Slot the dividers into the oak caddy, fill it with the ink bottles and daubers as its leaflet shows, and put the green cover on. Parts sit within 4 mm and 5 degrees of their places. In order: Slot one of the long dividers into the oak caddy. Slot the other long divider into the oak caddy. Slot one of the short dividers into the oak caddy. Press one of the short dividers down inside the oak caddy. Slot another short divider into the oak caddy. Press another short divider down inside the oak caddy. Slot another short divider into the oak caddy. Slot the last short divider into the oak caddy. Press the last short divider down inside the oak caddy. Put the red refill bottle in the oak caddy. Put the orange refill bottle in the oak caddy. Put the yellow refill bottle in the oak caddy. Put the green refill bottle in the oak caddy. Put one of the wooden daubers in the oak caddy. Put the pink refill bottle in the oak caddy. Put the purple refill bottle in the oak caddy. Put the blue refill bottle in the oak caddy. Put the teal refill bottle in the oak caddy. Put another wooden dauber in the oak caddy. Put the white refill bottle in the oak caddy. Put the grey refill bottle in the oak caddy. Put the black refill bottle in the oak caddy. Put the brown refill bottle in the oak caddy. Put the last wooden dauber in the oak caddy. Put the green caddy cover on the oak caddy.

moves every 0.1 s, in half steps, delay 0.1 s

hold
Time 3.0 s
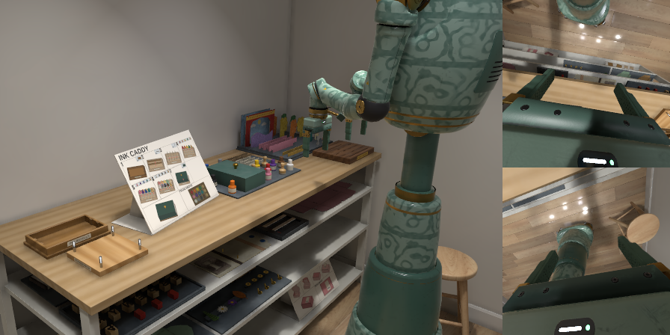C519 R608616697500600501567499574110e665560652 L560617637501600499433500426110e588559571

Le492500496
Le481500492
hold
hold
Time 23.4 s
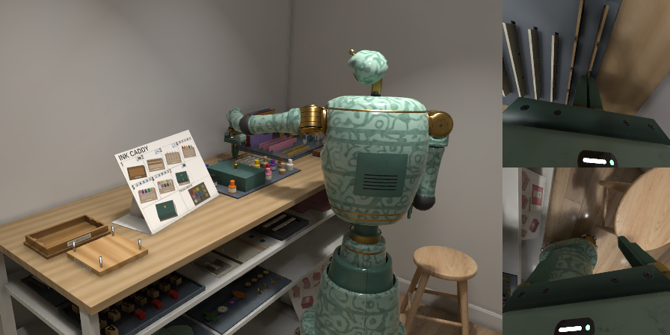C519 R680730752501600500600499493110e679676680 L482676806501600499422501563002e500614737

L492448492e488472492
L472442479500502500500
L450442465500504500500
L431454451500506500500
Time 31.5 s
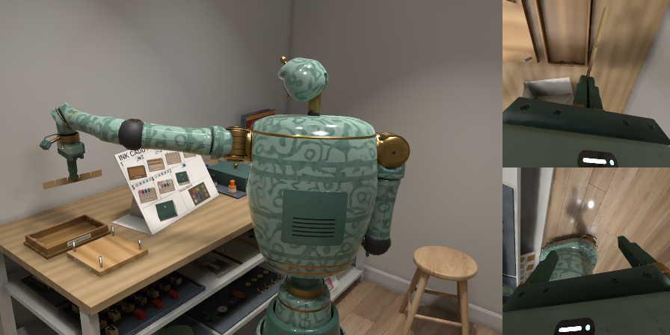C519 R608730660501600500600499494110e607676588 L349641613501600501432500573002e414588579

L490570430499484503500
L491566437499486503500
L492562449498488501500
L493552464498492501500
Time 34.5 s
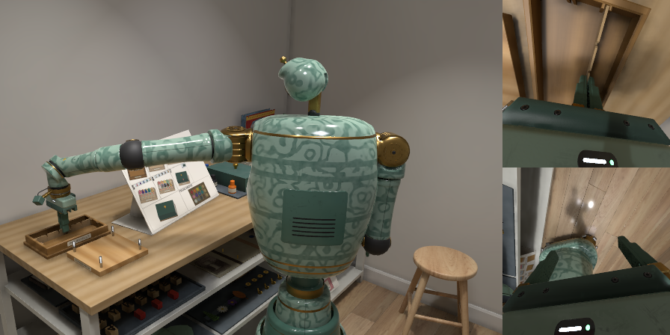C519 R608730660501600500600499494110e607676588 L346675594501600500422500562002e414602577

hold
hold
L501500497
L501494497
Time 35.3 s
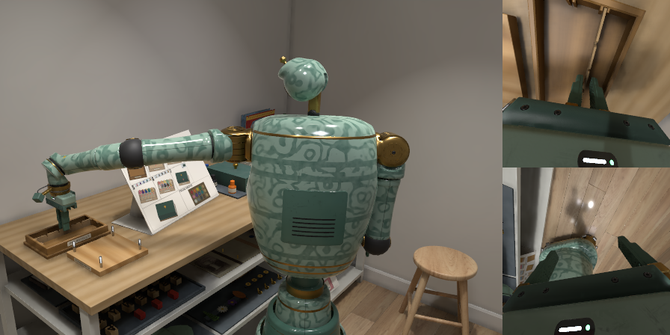C519 R608730660501600500600499494110e607676588 L346671594500600499422501562014e414598575

L496446528499502503500
L494448544499502503503
L494446552
L498438557502502499500
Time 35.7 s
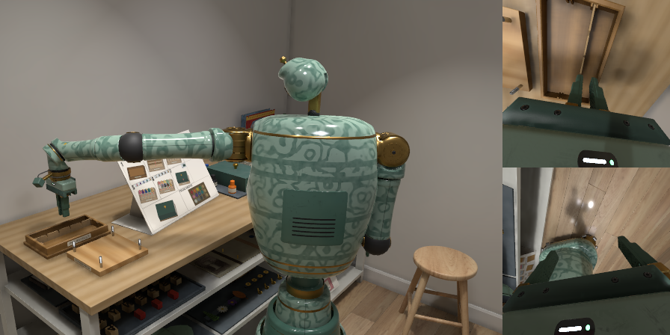C519 R608730660501600500600499494110e607676588 L346660601499600499422500563017e413594578

L508426560505504496500
L520422563508504492500
L528424571508502492500
L528430573508502492500
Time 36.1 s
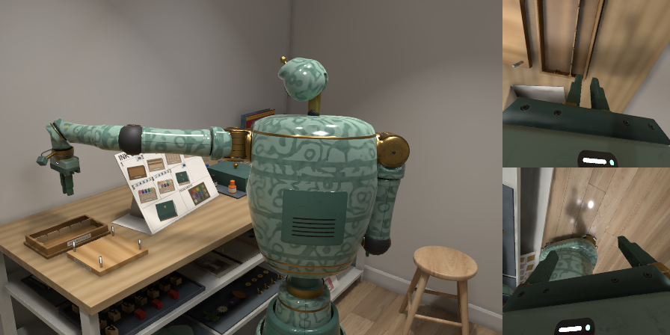C519 R608730660501600500600499494110e607676588 L348644614502600503423500564017e413589583

L527438569508504492500
L524448562508504494500
L521458550507502495500
L517470536505502496500
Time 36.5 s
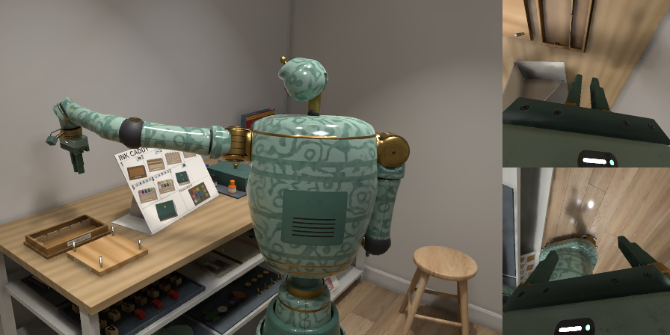C519 R608730660501600500600499494110e607676588 L353631628506600508425500566017e412587589

L510480524503502497500
L505490513
L502496506
L500498500502500499500
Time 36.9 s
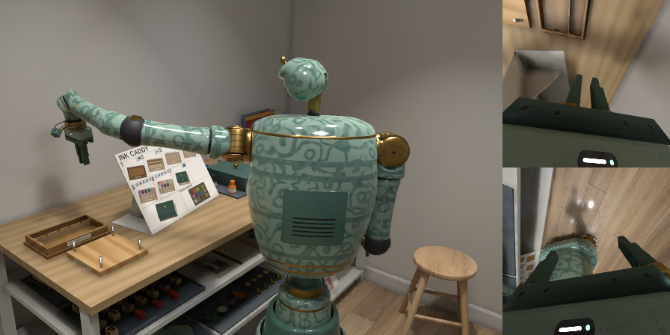C519 R608730660501600500600499494110e607676588 L355628632508599509426500567017e412587591

hold
hold
B501500500
B503498500
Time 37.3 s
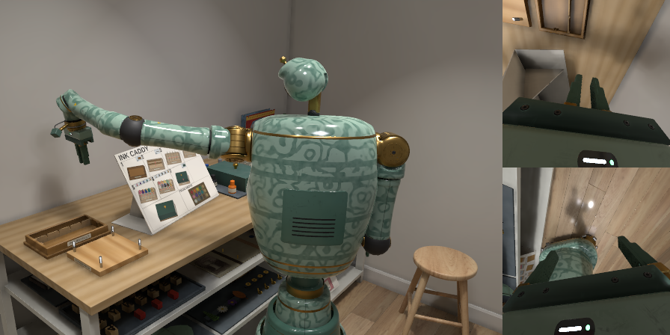C519 R608730660501600500600499494110e607676588 L355628632508599510426500567017e412587591

B506495500
B510493500
B514491500
B517488500
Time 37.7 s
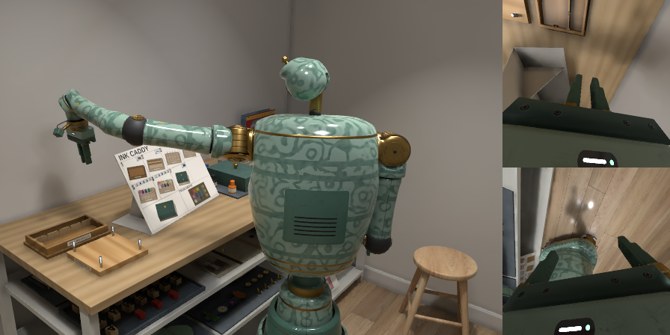C519 R610730663501600500600499494110e610676592 L357628635508599510426500567017e415587595

B521486500
B524484500
B526482500
B528481500
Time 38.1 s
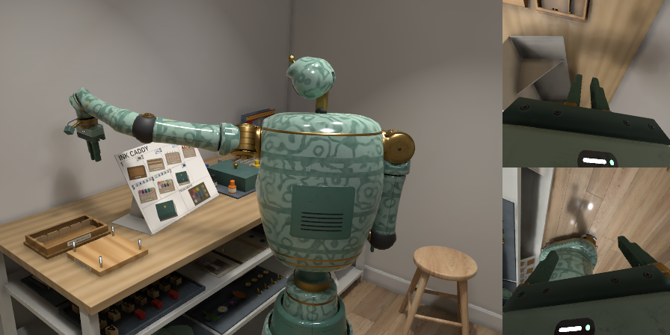C519 R616730670501600500600499494110e615676598 L363628643508599510426500567017e420587602

B530480500
B533478500
B534477500
L503498501 B535476499
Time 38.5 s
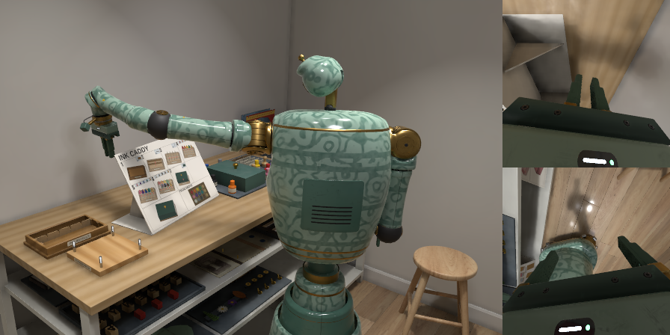C519 R627730685501600500600499494110e627676614 L374628657509599510426500567017e432587618

B536475499
B537475500
B536476500
B536476500
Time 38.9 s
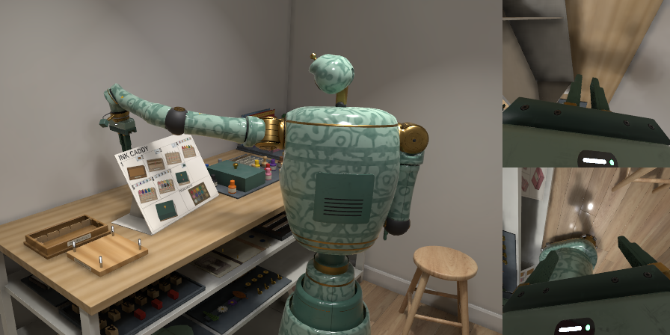C519 R637730698501600500600499493110e636676626 L384628671508599510426500567017e441587629

B535476500
B535476500
B533477500
B531479500
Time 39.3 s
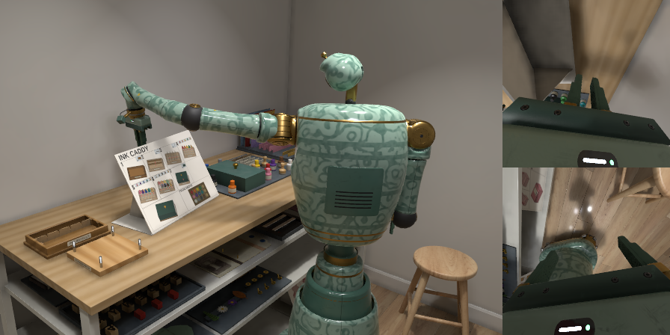C519 R650730714501600500600499493110e650676643 L397628687508599510426500567017e455587647

B529481500
B527482500
B524483500
B522485500
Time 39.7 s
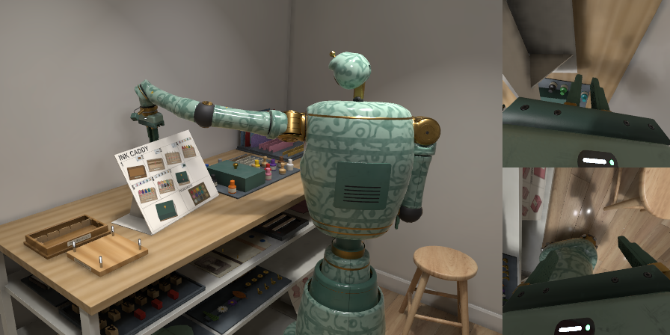C519 R658730724501600500600499493110e656676652 L405628698508599510426500567017e462587656

B518488499
B515490500
B511492500
B508495500
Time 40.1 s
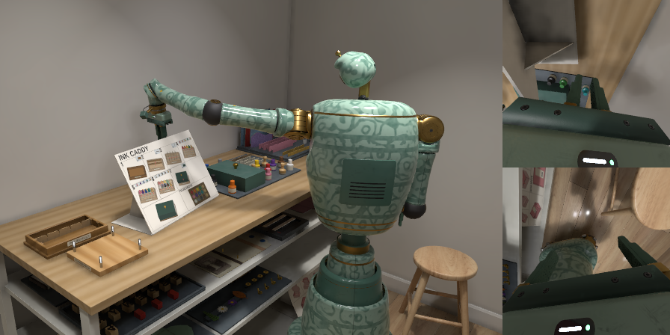C519 R664730732501600500600499493110e663676660 L411628706508599510426500567017e468587664

B504497500
hold
hold
hold
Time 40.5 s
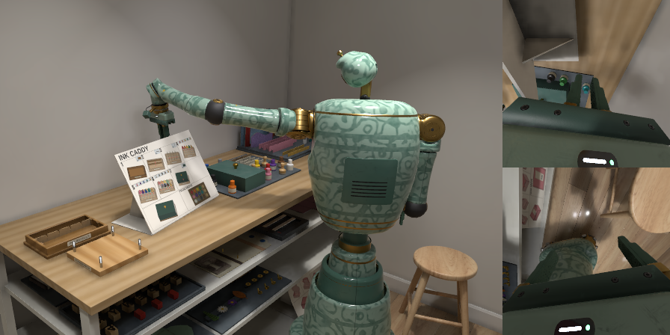C519 R665730734501600500600499493110e664676662 L413628707508599510426500567017e469587666

hold
L506498508
L513496521
L525496539502502499500
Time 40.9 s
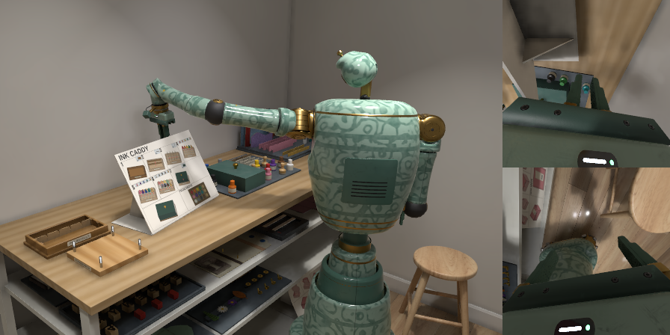C519 R665730734501600500600499493110e664676662 L413627709508599510426500567017e469586666

L537496558503504497500
L548498573503506497500
L557504583503506497500
L564514586505504496500
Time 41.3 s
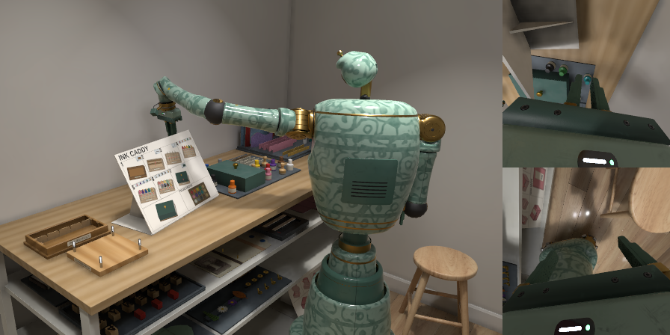C519 R665730734501600500600499493110e664676662 L422627722510599511428500569017e469587669

L567522582505504496500
L568532578503504497500
L567540576503504497500
L568548573503504497500
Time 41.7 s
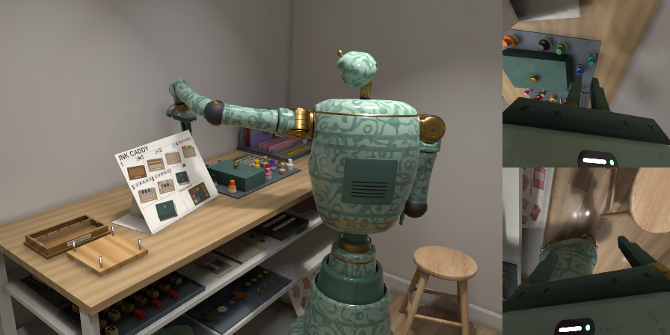C519 R665730734501600500600499493110e664676662 L436633740513598512430500571017e469590674

L565550572504502498500
L563548573504500498500
L563548573502498499500
L562546576500496500500
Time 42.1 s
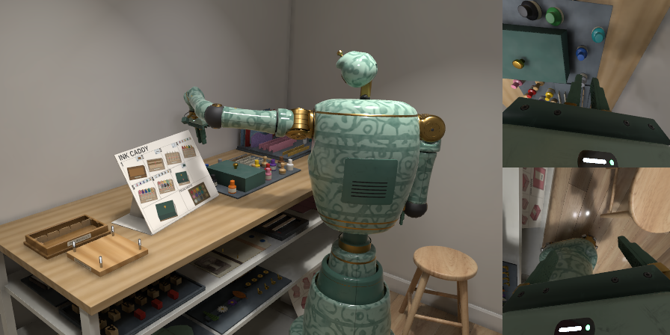C519 R665730734501600500600499493110e664676662 L448642754514598514431500572017e469594679

L560544577498494501500
L563540578497494503500
L565536577496494506500
L565530577495492509500e529532579
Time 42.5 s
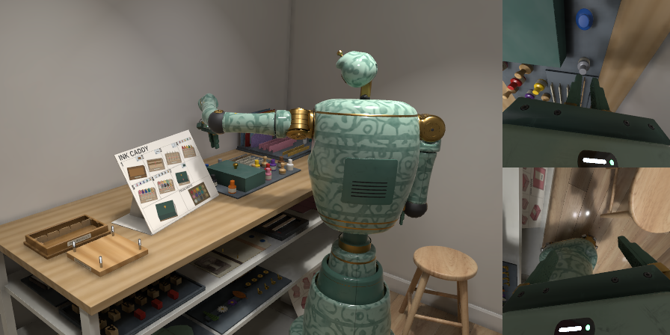C519 R665730734501600500600499493110e664676662 L462652770513598512428501570017e471603693

L565524577491492510500
L566516579489494511500
L566516579489494509500
L560518575490494508500
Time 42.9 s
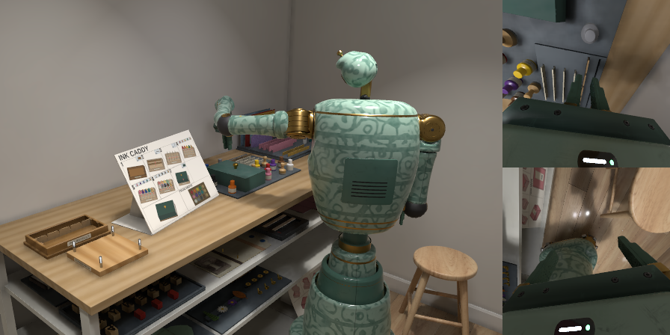C519 R665730734501600500600499493110e664676662 L476658787506600506425501566017e480609712

L551524565492496508500
L537536545496498506500
L521542524497498503500
L507536510
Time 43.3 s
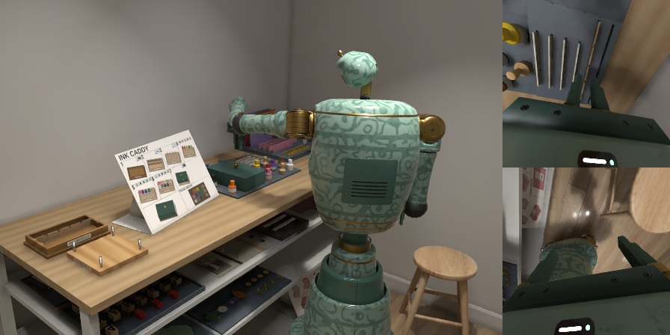C519 R665730734501600500600499493110e664676662 L487664801501600500423501563017e494612729

L501524502
hold
L499502498
hold
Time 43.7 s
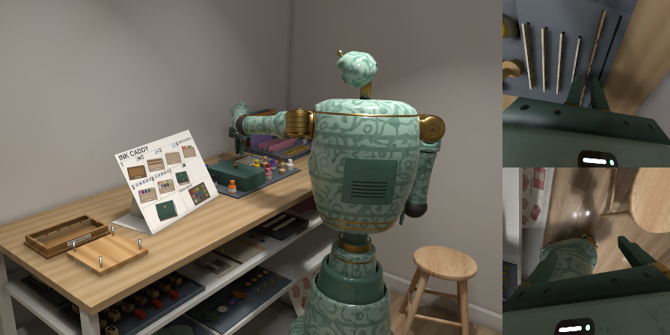C519 R665730734501600500600499493110e664676662 L488670802501600499422501563017e497614731

hold
L498506501
L496514500
L497524499501500502500
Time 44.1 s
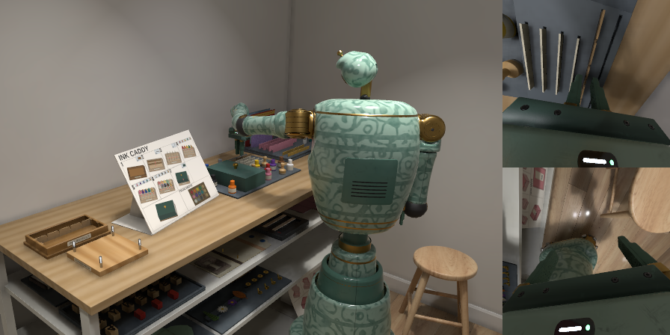C519 R665730734501600500600499493110e664676662 L488671802501600499422501563017e497615731

L497530499
L499526498
L500516500
hold
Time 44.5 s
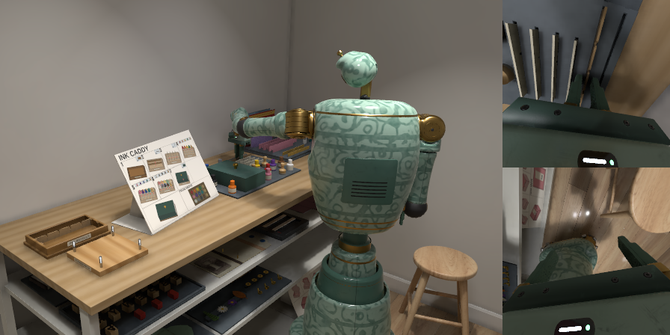C519 R665730734501600500600499493110e664676662 L487677802500600499422500563017e498617731

hold
hold
L499500498500500500483
hold
hold
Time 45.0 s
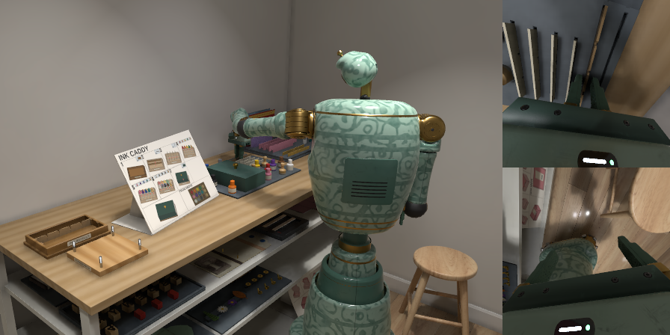C519 R665730734501600500600499493110e664676662 L487677802500600499422500563002e498617731

hold
L500494500
L500484500
L499466498
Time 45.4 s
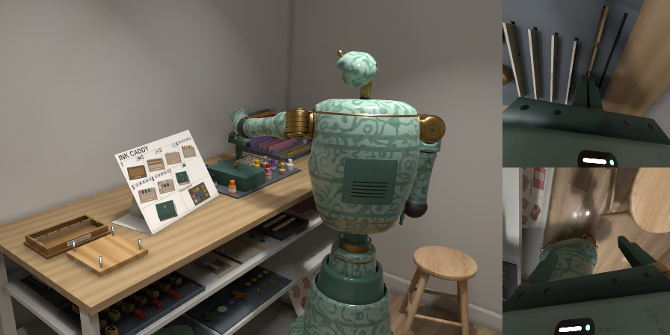C519 R665730734501600500600499493110e664676662 L487676802500600499422501563002e498617731

L497450497
L489436485
L473426466
L458426446
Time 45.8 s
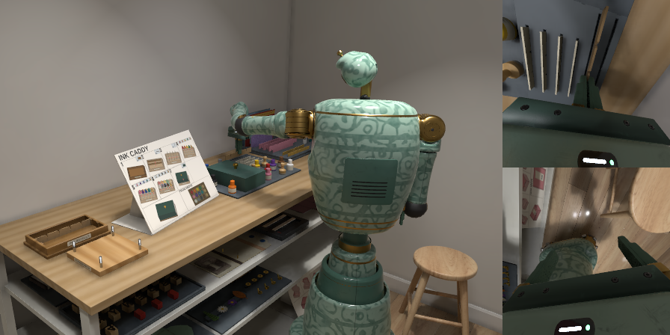C519 R665730734501600500600499493110e664676662 L486665800500600500422500563002e492612727

L445436432
L438448424499502498500
L434456421
L433458418501500497500
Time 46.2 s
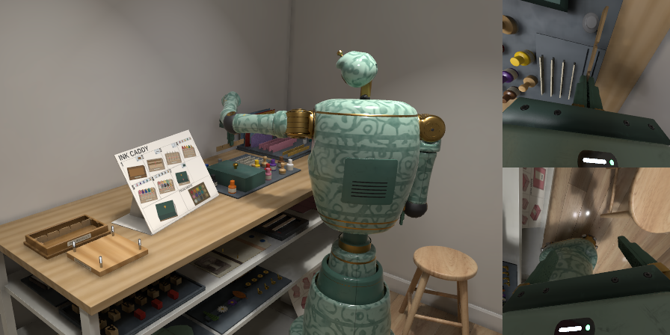C519 R665730734501600500600499493110e664676662 L475653788500600501422499563002e482608716

L433462418
L431462418
L432462420499502498500
L432462420
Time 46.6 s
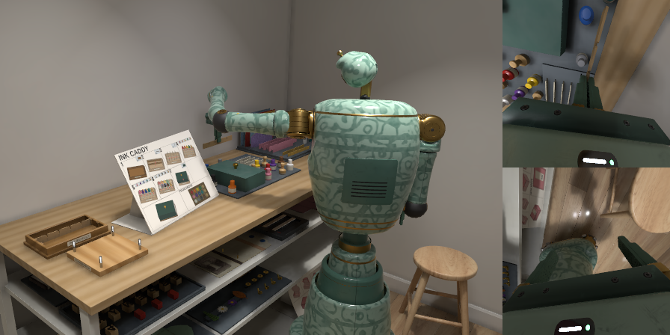C519 R665730734501600500600499493110e664676662 L459643769501600502422500563002e472601696

L432464420
L433464418502500499500
L435466419
L436466416501500497500
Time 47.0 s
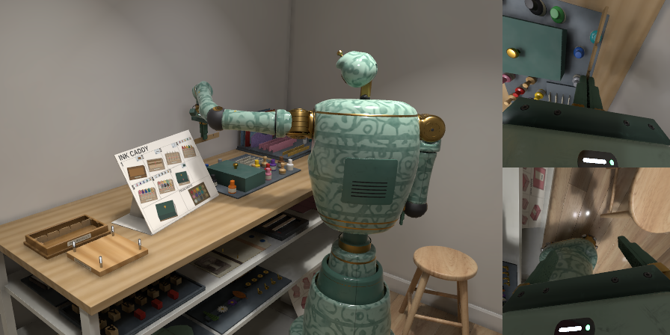C519 R665730734501600500600499493110e664676662 L444636751502600503423499564002e469595682

L436470414
L439474411e499486446
L442480409
L446484408502498499500
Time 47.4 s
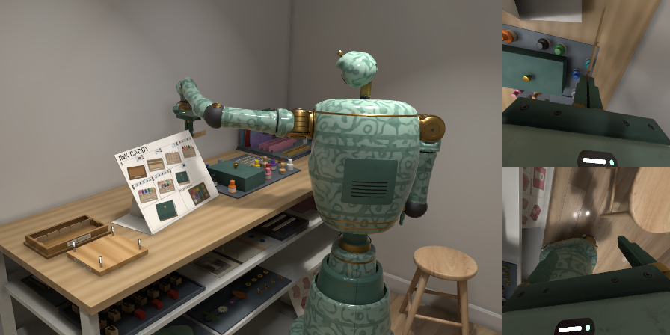C519 R665730734501600500600499493110e664676662 L433630735503600503423500564002e468592674

L450486413
L456488421
L467492436
L476494454
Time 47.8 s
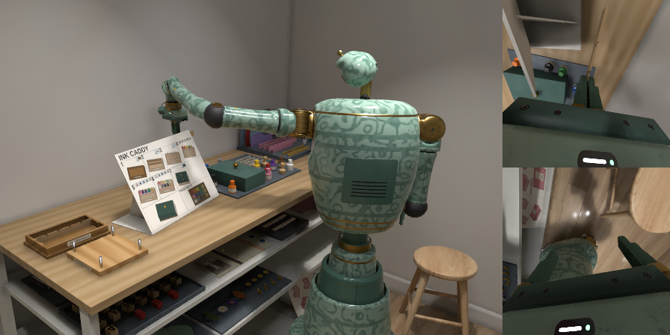C519 R665730734501600500600499493110e664676662 L422627717504600505423500563002e469589664

L485496469
L491498484
L498498494
hold
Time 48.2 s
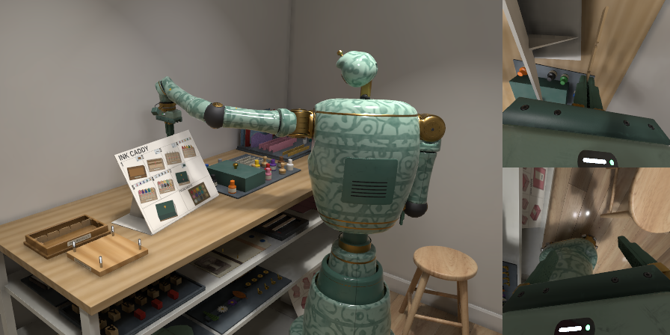C519 R665730734501600500600499493110e664676662 L418627709503600504423500563002e469589661

hold
hold
B498501500
B494504500
B490507500
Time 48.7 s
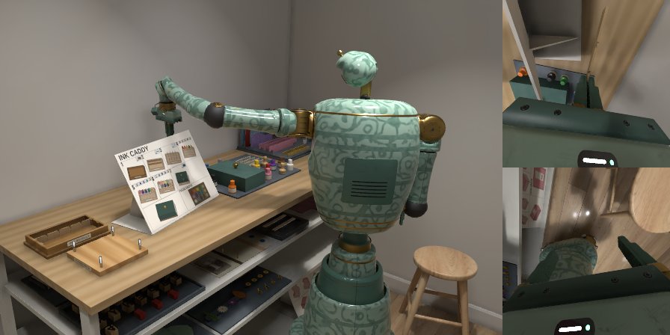C519 R665731734501600500600499493110e664676661 L418627709503600504423500563002e469589660

B486510500
B482513500
B479515500
B475518500
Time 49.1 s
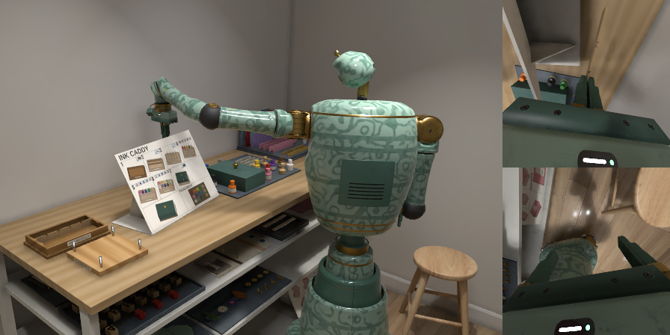C519 R661730728501600500600499493110e660676656 L413627704503600504423500563002e465589655

B472520500
B469522500
B467523501
B464525501
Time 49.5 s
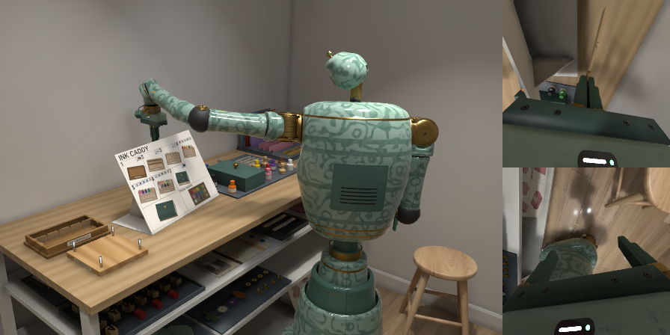C519 R652730717501600500600499493110e651676645 L404627692503600504423500563002e456589644

B462527500
B462527500
B462527500
B462527500
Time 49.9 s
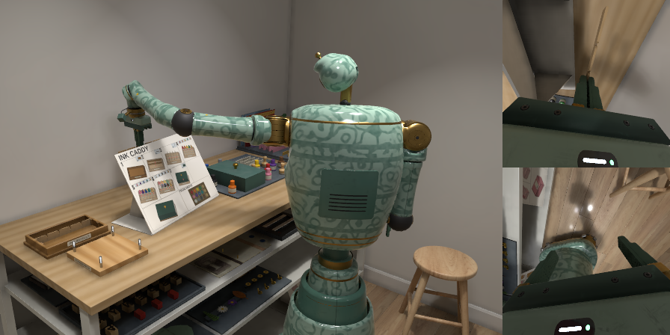C519 R639730702501600500600499494110e638676630 L392627677503600504422500563002e444589629

B462527500
B462527501
B463526501
B464525500
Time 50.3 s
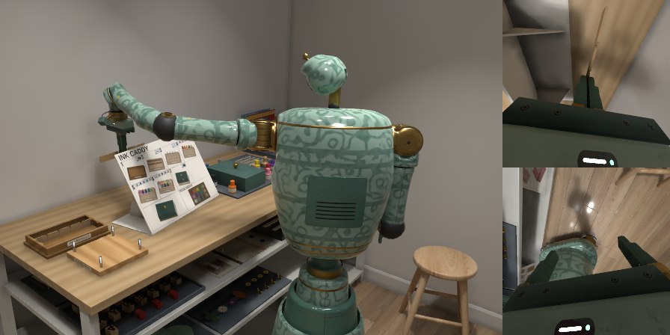C519 R625730684501600500600499494110e623676610 L377627659503600504422500563002e428589609

B468523500
B470521500
B472519500
B476517500
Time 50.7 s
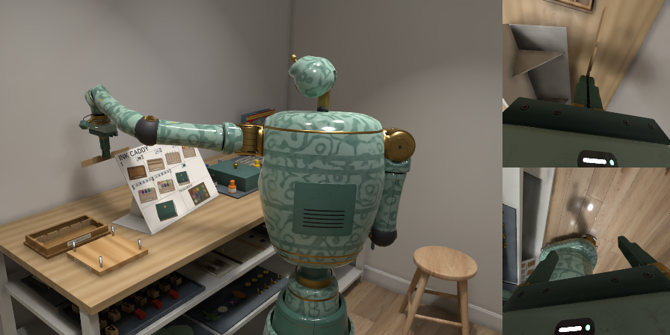C519 R615730671501600500600499494110e613676598 L367627646503600504422500563002e418589596

B480515501
B483512500
B487509500
L502498499 B492506500
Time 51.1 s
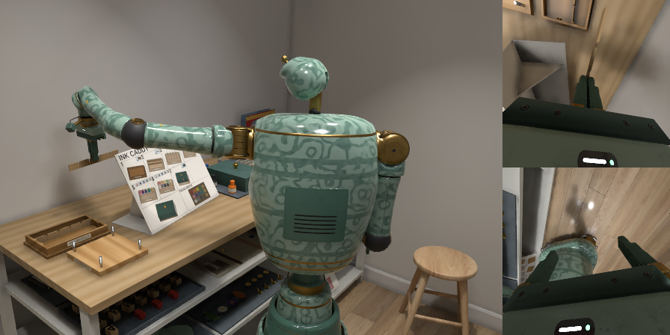C519 R608730663501600500600499494110e607676590 L361627638503600504422500563002e412589589

B496503500
hold
hold
hold
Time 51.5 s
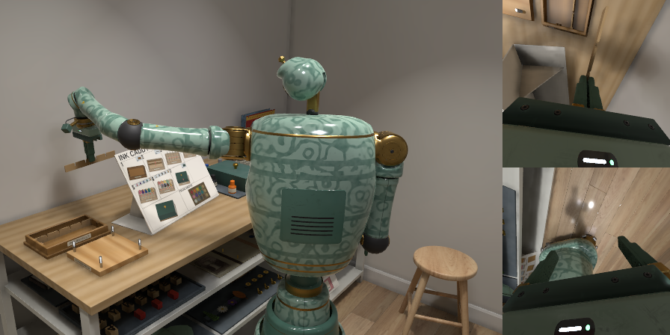C519 R607730661501600500600499494110e606676589 L359627636503600504422500563002e411589588

hold
L498504490
L497512477
L493522457
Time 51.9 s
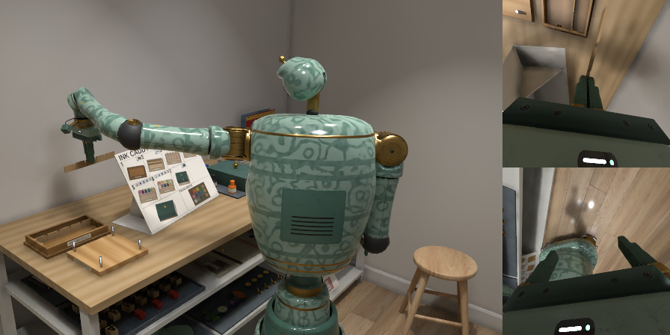C519 R607730662501600500600499494110e606676589 L359628634503600504422500563002e412589586

L490530439
L487542423
L485552413
L487558406e514528446
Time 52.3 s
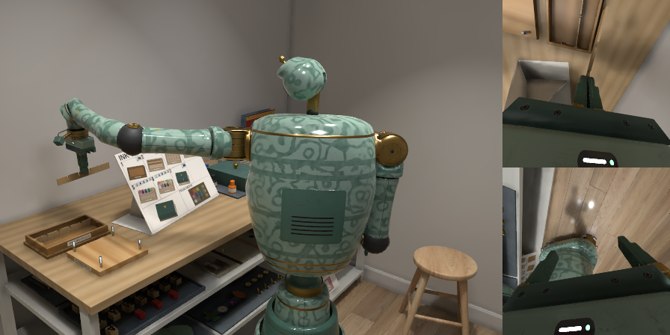C519 R607730662501600500600499494110e606676589 L356637618503600504422500563002e414591576

L491558406498500501500e517532447
L495560409496498502500e519530451
L497560410495498504500e519530453
L498558418495500504500
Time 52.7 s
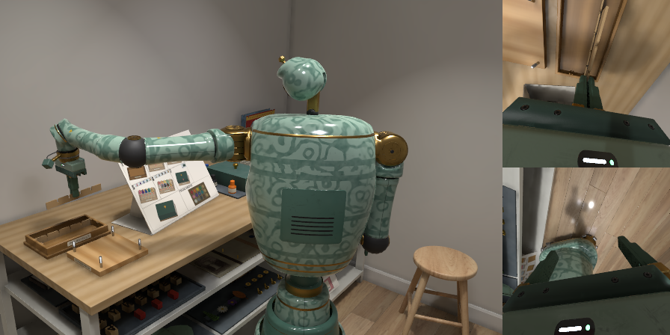C519 R607730661501600500600499494110e606676589 L355650598502600502422500562002e418598565

L501556430495500504500
L500552454
L501550476
L501538491498500501500
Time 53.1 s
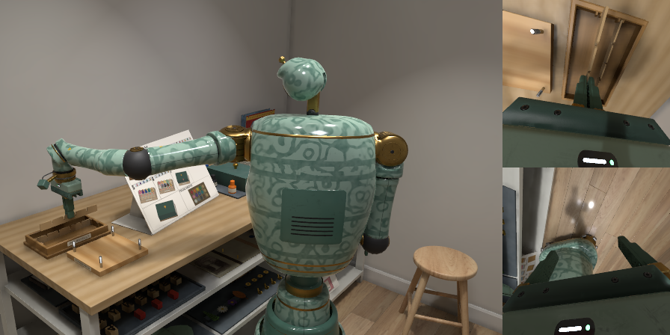C519 R607730661501600500600499494110e606676589 L355662588501600500422500562002e421604560

L501524497
hold
hold
L500498500
